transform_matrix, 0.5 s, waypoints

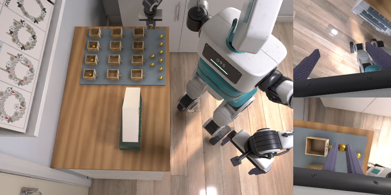R 102 -520 928, -15 -16 -98, -75 67 0, 21. L 376 315 1183, 0 0 -100, 0 -100 0, 128. Base. Camera 709 231 2126, -22 -32 -92, -77 64 -3
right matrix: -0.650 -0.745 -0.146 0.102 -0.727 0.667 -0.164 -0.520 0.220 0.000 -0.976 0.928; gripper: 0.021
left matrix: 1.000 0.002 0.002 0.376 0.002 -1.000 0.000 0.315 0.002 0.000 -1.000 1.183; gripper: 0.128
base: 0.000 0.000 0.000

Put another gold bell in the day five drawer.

right matrix: -0.651 -0.744 -0.150 0.253 -0.725 0.669 -0.167 -0.647 0.225 0.000 -0.974 0.935; gripper: 0.000
left matrix: 1.000 0.002 0.001 0.377 0.002 -1.000 0.000 0.315 0.001 0.000 -1.000 1.183
